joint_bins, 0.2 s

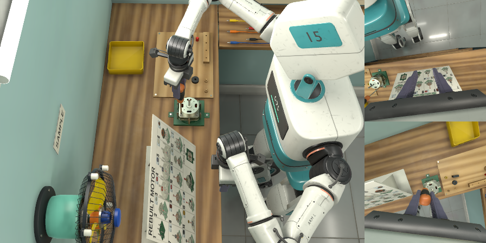R joints 110 45 -96 108 -74 94 97, 425 -193 229, 0 -1 -100, -57 -82 0, 31. L joints 109 48 -79 121 -66 104 -111, 339 177 283, 0 0 -100, 16 99 0, 51. Torso joints 371. Base. Camera 526 628 1578, -6 -46 -89, -99 14 -1

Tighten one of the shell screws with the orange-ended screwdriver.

121 127 136 127 125 132 42 44 128 128 128 128 128 128 128 101 128 128 128 128
